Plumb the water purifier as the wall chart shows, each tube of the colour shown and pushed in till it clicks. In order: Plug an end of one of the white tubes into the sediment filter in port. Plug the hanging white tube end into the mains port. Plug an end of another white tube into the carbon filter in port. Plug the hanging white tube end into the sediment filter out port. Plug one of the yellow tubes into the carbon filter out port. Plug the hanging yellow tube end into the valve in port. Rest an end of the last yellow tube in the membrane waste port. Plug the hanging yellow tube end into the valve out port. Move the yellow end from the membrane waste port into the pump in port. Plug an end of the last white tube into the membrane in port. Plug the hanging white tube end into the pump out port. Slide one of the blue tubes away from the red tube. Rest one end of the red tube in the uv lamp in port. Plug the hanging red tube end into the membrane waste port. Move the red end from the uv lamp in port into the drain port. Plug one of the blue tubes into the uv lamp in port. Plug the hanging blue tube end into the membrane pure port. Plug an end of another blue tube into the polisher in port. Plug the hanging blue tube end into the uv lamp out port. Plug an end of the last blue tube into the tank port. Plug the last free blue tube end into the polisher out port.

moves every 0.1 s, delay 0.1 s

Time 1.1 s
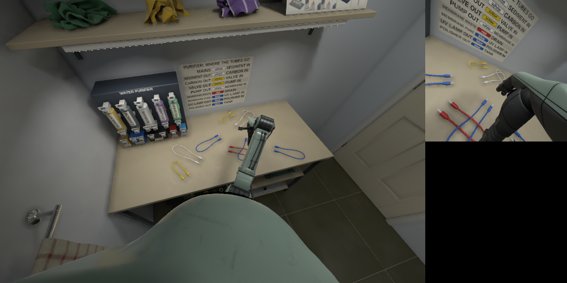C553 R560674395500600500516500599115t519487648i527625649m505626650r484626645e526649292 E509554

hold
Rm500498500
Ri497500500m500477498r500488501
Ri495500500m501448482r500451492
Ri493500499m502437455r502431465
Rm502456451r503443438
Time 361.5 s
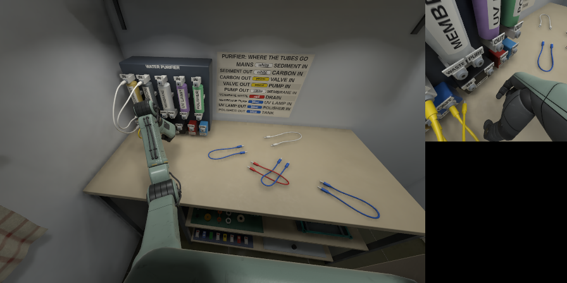C543 R431632410448581527585545527050t522511647i519608650m508553589r487549580e460618313 E416543

Rt497483499
Rt498494499
hold
Rt500502501i500498501
R499500500498503503500t500506501i500495501
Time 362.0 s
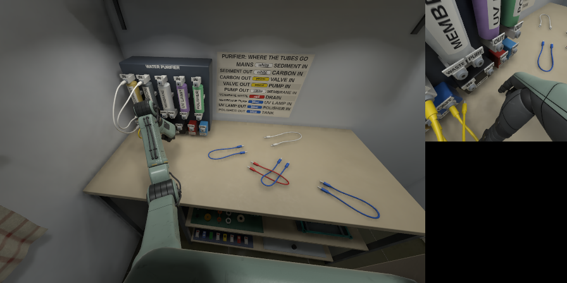C543 R431632410448581527585545527083t520487648i520625648m508553589r487549580e460618313 E416543

R498501500496506508500t500509501i500492501
R496501500493510513500t500511501i500491501
R495501499490514518500i500491500
R494500498488517520500t500506500i500490500
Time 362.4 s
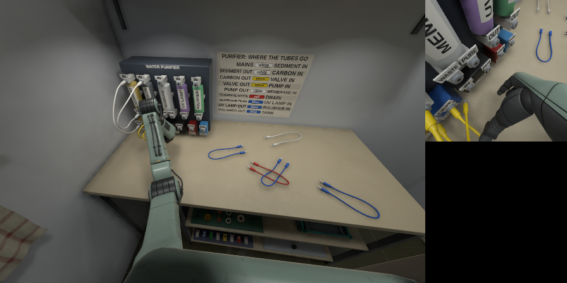C543 R429633410440575528579559513067t520498649i520615650m508553589r487549580e462617315 E416543

R494500498487518521500t500503498i500490500
R493498498486517521500t500503498i500490500
R493496498486517521500t500506499i500490500
R492495498485517521500t500508500i500490500
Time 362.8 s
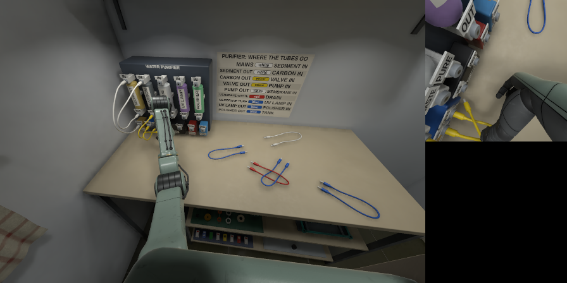C543 R426632410427559533556580480054t520504649i520601650m508553589r487549580e467613319 E416543

R493495499484517521500t499510500i499489500
R493493499484516520500t500510500i500489500
R493493499485515518500t500511500i501489500
R495494499489511513500t500511500i501489500
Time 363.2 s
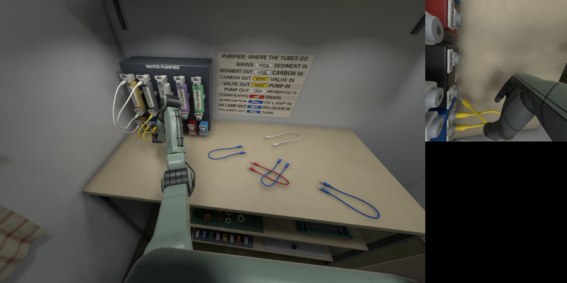C543 R422628410421545541521584450035t520516649i520587650m508553589r487549580e472611321 E416543

R497496499493507509500t500510500i501489500
Rt500510500i500495500
Rt500510500i500496500
R500499500500500500500i500499500
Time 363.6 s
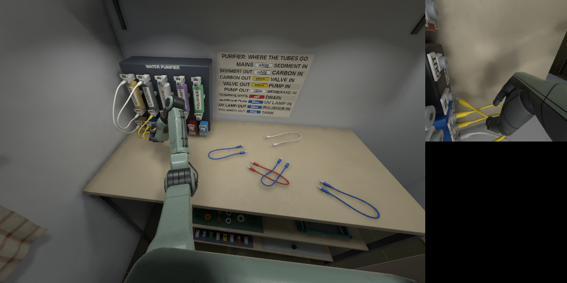C543 R421627410420540545507580441017t520529649i521577650m508553589r487549580e475611321 E416543

Rt501509498i502487497m500500499r500500499
Rt499500500i500499500m500500501r500499500
Rt500501501r500500501
Rt500507499i500496499m499500500r500500499
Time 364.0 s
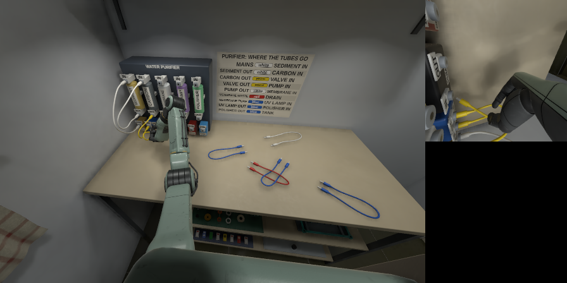C543 R421627410420540545507580441007t520536648i521571649m508553589r487548580e475611321 E416543

Rt502522493i503481493m500499496r500500497
Rt499500500i500503501m500499500r499500500
Rt499493502i498511503m500500501r500500501
Rt499491503r500500502
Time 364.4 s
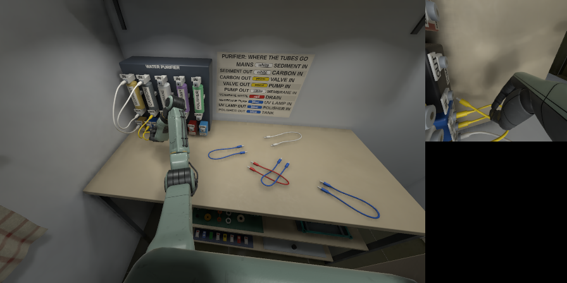C543 R421627410420540545507580441001t519541648i522571650m508552589r486548579e475611321 E416543

hold
hold
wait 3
R498503504498501501500
R495505508496503502500
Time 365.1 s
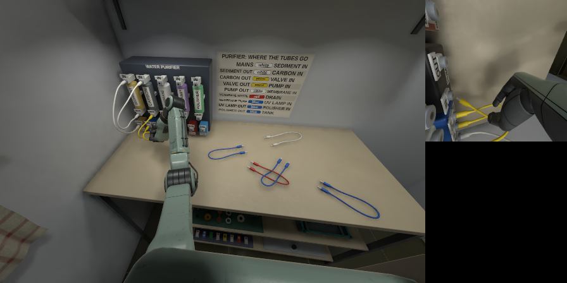C543 R421627410420540545507580441007t519537649i521574650m508552589r486548580e475611321 E416543

R492507512495504503500
R489508514495505504500
R487506510
R487503506499502501500
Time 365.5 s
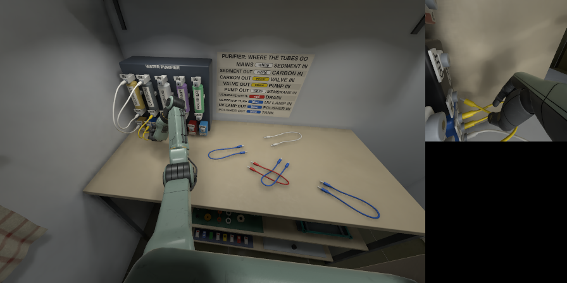C543 R417630415421539547500576435007t519537649i521574650m508552589r486548580e474605324 E416543

R490502503499501500500
R493501502
hold
hold
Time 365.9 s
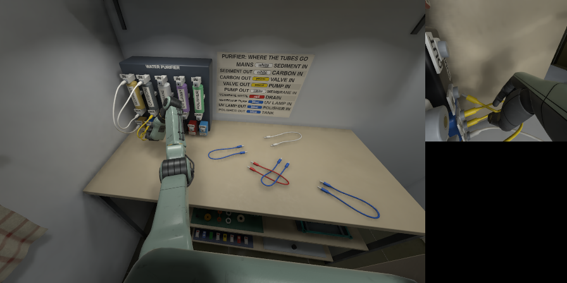C543 R413631417421540547498575434007t519537649i521575650m508552589r486548580e471601325 E416543

hold
Rt500505500i500496500
Rt501507500i501495500
R499500500i501494500
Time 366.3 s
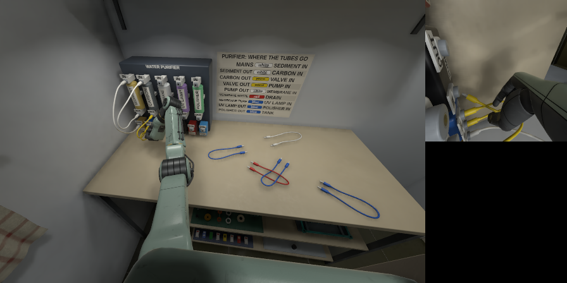C543 R413631417421540547498575434006t519538649i521574650m508552589r486548580e471601325 E416543

Rt500506500i501493500
Rt500505500i501492500
Rt500505500i501491499
Rt500506500i502489498
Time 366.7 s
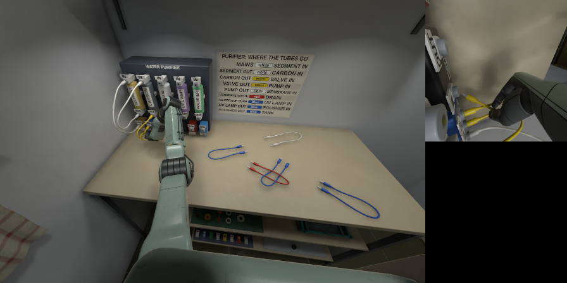C543 R413631417421540547498575434000t520546649i521570652m508552589r486548580e471601325 E416543

Rt500507499
Rt500508497i502489497
Rt501518493i503480493m500500497r500501497
Rt502528489i505471488m500500496r500500496
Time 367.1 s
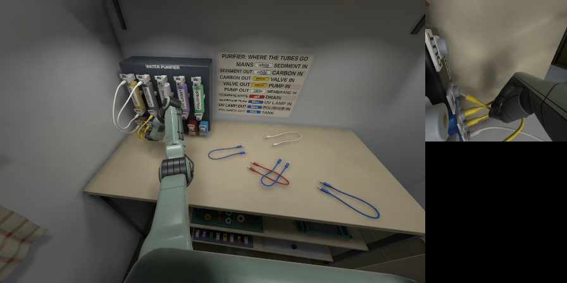C543 R413631417421540547498575434000t520546650i522566651m508552589r486548580e471601325 E416543

Rt502531488i505469487m500500496
Rm500500496r500500497
Rm500500496r500500497
Rm500500496r500500497
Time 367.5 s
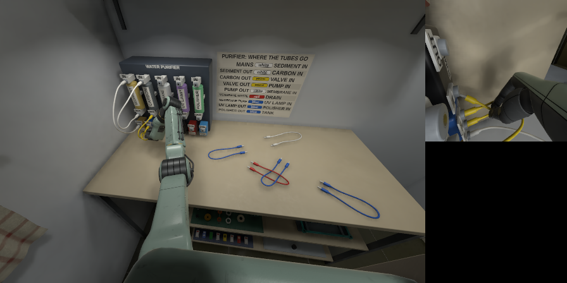C543 R413631417421540547498575434000t520546650i522566651m508553584r486548576e471601325 E416543

Rm500500496r500501497
Rm500500496r500501497
Rm500500497r500501497
Rm500501497r500501497
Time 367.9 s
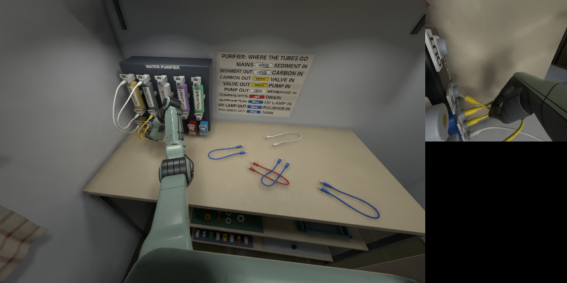C543 R413631417421540547498575434000t520547650i522566651m508553579r486549571e471601325 E416543

hold
Rr500501498
Rr500502499
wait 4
Rt502527489i505472488m500500501r500499501
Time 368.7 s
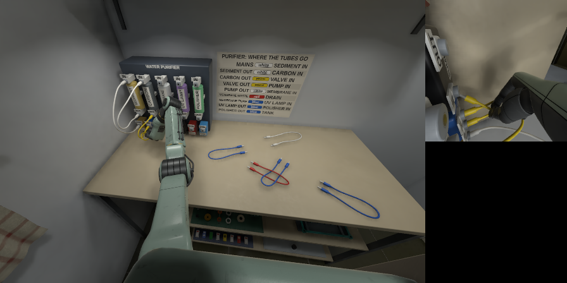C543 R413631417421540547498575434000t520547650i522566651m508554576r486552568e471601325 E416543

Rt501514494i502486494m500499506r500498505
Rt500498498i500501498m500501509r500499507
Rt500492499i500506498m500499511r500497509
Rt499491500i499506499r500498507
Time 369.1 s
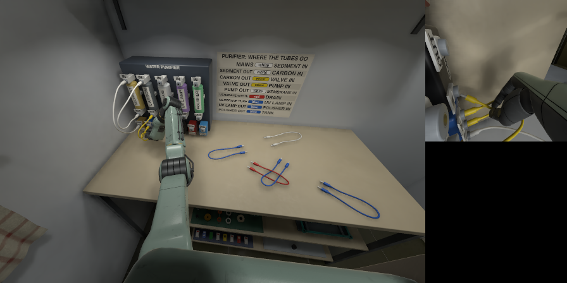C543 R413631417421540547498575434000t520546648i522568650m508554584r486550574e471601325 E416543

Rt499493501i499506500m500499504
Rt500498500r500500502
Ri499503500
Rt500501500
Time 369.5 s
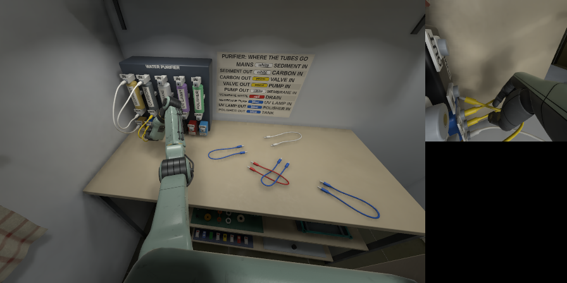C543 R413631417421540547498575434005t519539649i521573649m508552589r486548580e471601325 E416543

hold
Ri499502501
hold
R499500500
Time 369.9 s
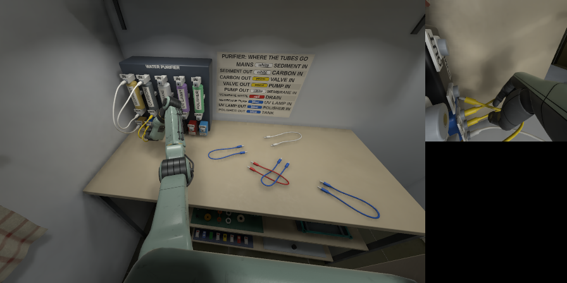C543 R413631417421540547498575434005t519539649i521574650m508552589r486548580e471601325 E416543

R497500500i500500501
R495500499
R495500499
R496499500
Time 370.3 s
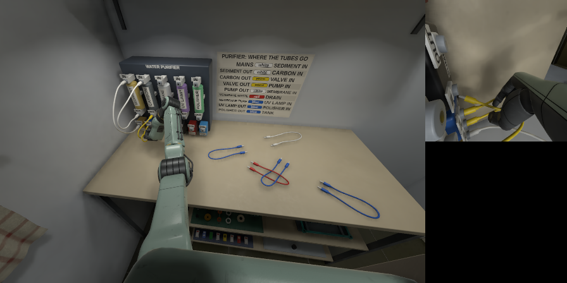C543 R411631417421540547498575434005t519539649i521574651m508552589r486548580e471601325 E416543

R498499500i500500499
hold
hold
hold
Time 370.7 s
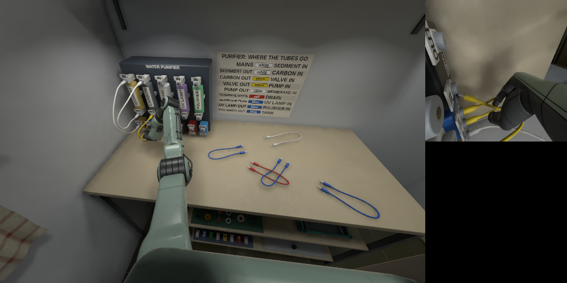C543 R410631417421540547498575434004t519539649i521573650m508552589r486548580e470601325 E416543

hold
Ri499500501
hold
hold
Ri500499500
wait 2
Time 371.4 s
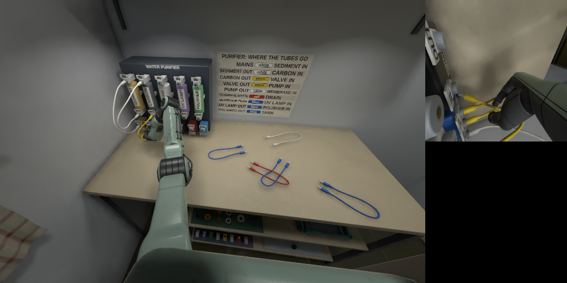C543 R410631417421540547498575434004t519539649i521573651m508552589r486548580e470601325 E416543

Ri500500499
Rt500501500i500497499
Rt501504500i501494500
Rt500505500i500496500
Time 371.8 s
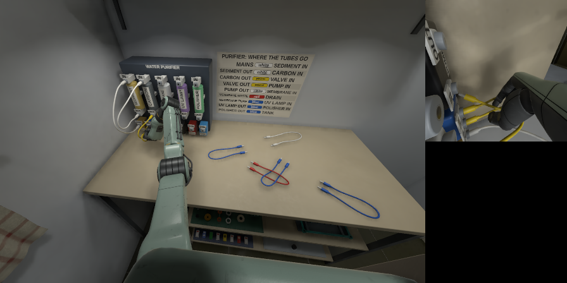C543 R410631417421540547498575434003t519540649i521572650m508552589r486548580e470601325 E416543

Rt500505500i501495500
Rt500505500i501495500
Rt500505500i501495500
Rt500505500i501494499
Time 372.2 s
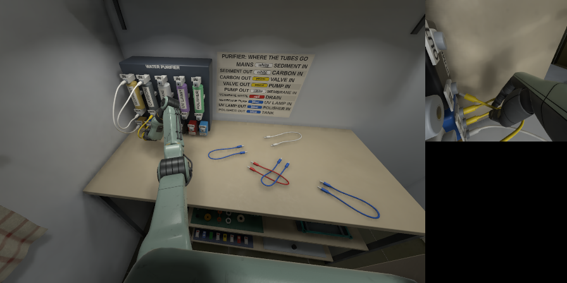C543 R410631417421540547498575434000t520545649i522566651m508552589r486548580e470601325 E416543

Rt500507499i501493498
Rt500505499i500495499
Rt501515495i502485495m500500498r500500498
Rt502524491i504475491m500500496r500500496
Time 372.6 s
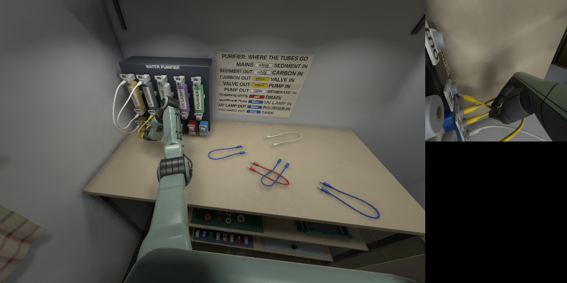C543 R410631417421540547498575434000t519546650i522565651m508552589r486548580e470601325 E416543

Rt503531487i506471487
Ri505471487m500500496r500500496
Rm500500496r500500497
Rm500500496r500500497
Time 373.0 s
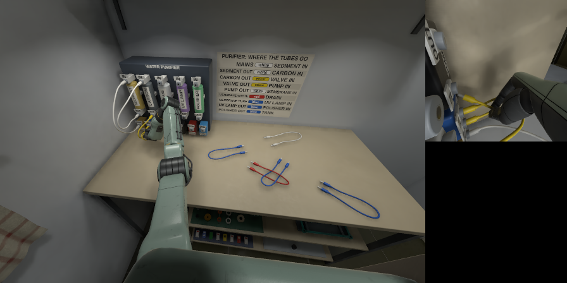C543 R410631417421540547498575434000t520546650i522564651m508552585r486548575e470601325 E416543

Rm500500496r500501497
Rm500500496r500501497
Rm500500496r500501497
Rr500501497
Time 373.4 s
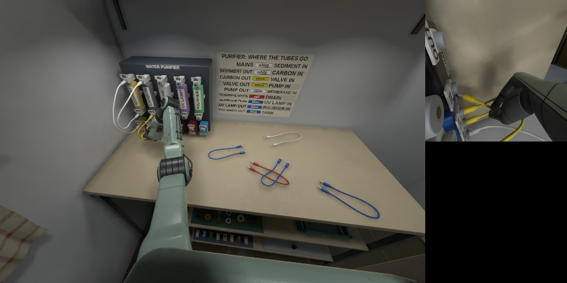C543 R410631417421540547498575434000t520546650i522564651m508553579r486549571e470601325 E416543

R500500499m500501498
R503499497r500501498
R506499495m500501499r500502499
R509499493
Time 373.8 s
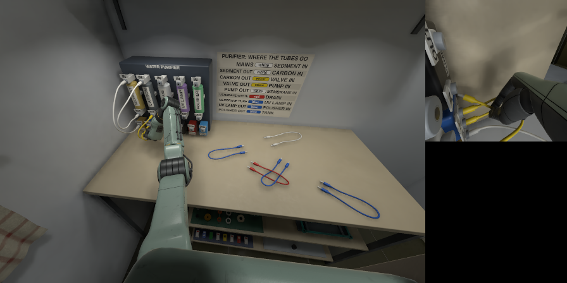C543 R411631416421540547498575434000t520546650i522564651m508553576r486550568e471602325 E416543

R510498492
R509499493
R506499495
hold
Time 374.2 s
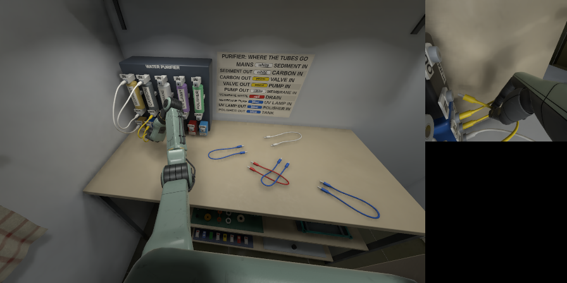C543 R415630413421540547498575434000t520546650i522564651m508554576r486552568e473608323 E416543

hold
hold
hold
hold
